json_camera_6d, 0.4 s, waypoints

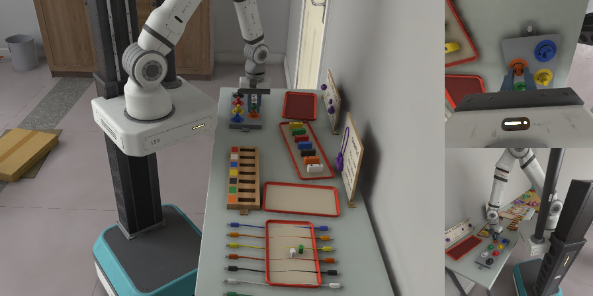R 118 -146 1649, 0 83 55, -100 -3 5, 20. Base. Camera 846, 0 -83 -56
{"arm": {"position": [0.118, -0.146, 1.649], "rotation": [-0.060, 0.551, -0.832, -0.998, -0.035, 0.049], "gripper": 0.020}, "base": [0.000, 0.000, 0.000]}

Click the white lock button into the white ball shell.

{"arm": {"position": [0.118, -0.160, 1.634], "rotation": [-0.016, 0.552, -0.833, -1.000, -0.010, 0.013], "gripper": 0.024}, "base": [0.000, 0.000, 0.000]}
